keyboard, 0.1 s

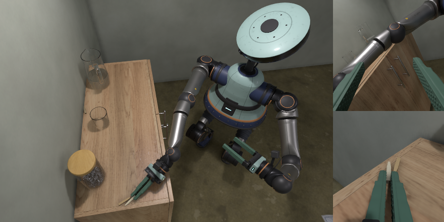R -119 905 234, -68 30 -67, -70 0 71, 7. L 280 787 414, -65 7 76, 71 40 58, 80. Camera 917, 1 80 59, 100 -1 0

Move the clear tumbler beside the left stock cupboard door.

R> a4 w3 e1 x7
